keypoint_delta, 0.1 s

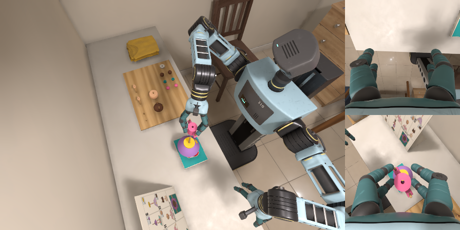R 68 626 260, -13 81 -57, -98 0 22, 34, tips 19 -25 131, 19 25 131, -19 25 131, -19 -25 131. L 284 734 -8, 0 100 0, -39 0 92, 112, tips 19 66 131, 19 -66 131, -19 -66 131, -19 66 131. Base. Camera 945, -2 89 46, 100 2 0

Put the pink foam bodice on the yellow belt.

R493505479506501501505501497t500500500i500500500m500498500r500502499 L500500499500501501500501501 B500500500
